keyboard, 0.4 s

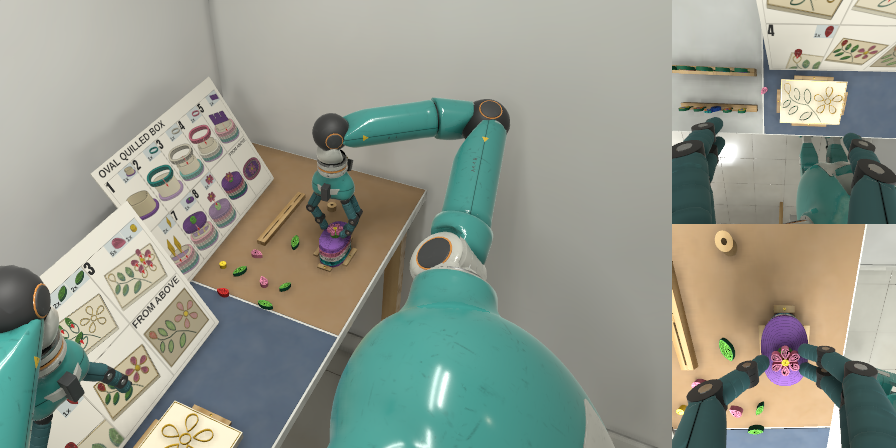R -12 837 953, 1 100 -2, 92 -2 -38, 31, tips 0 -25 145, 12 24 146, -12 24 147. L -319 655 372, 0 100 0, 45 0 89, 126, tips 0 75 145, 12 -74 147, -12 -74 147. Base. Camera 915, -1 66 75, 100 1 0

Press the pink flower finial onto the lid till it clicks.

R> r10 x9 thumb 0 4 0 index 0 -4 0 middle 0 -5 0
